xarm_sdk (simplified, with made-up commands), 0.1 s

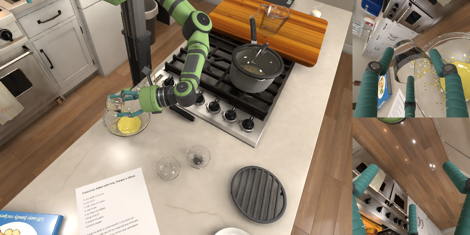R 412 35 1271, 0 0 -100, 0 100 0, 102. L 437 411 1053, 47 -82 -33, -83 -29 -47, 63. Camera 691 776 1589, -49 -27 -83, -55 83 5
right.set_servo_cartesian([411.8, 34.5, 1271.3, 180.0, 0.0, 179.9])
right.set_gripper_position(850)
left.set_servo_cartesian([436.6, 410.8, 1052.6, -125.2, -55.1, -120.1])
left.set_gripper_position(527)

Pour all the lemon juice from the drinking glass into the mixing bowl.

right.set_servo_cartesian([411.8, 34.4, 1271.3, 180.0, 0.0, 179.9])
left.set_servo_cartesian([439.9, 404.3, 1058.6, -141.8, -47.1, -107.6])
left.set_gripper_position(357)
